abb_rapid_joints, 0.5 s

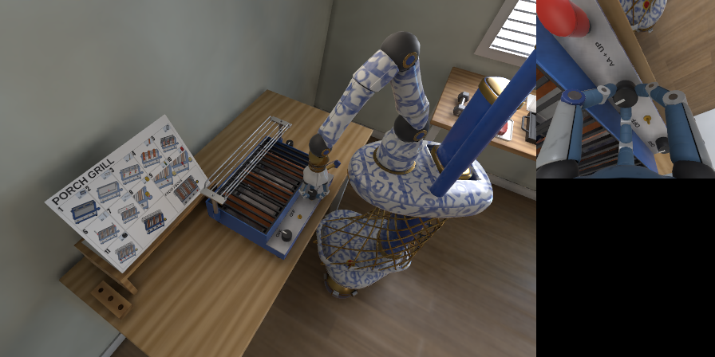R joints -19 25 3 128 -1 29 -66, 378 130 127, -5 0 -100, 1 100 -1, 30, tips 0 -23 146, 19 12 146, -19 12 145. Torso joints 581. Base. Camera 558 800 1020, -1 -63 -77, -100 -2 3
MoveAbsJ [-18.5,25.1,3.5,128.1,-1.4,29.4,-66.3], vmax, fine, tool0;
g_MoveTo 29.5;
Set_thumb [0.0,-22.8,145.6];
Set_index [19.1,12.4,146.0];
Set_middle [-19.3,12.0,145.3];
Set_torso [580.7];
Set_base [0.0,0.0,0.0];

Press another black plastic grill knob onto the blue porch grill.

MoveAbsJ [-18.7,28.1,3.3,128.3,-1.9,26.2,-65.9], vmax, fine, tool0;
g_MoveTo 14.5;
Set_thumb [-1.0,12.1,124.6];
Set_index [-20.6,-12.9,110.1];
Set_middle [18.9,-10.9,114.2];
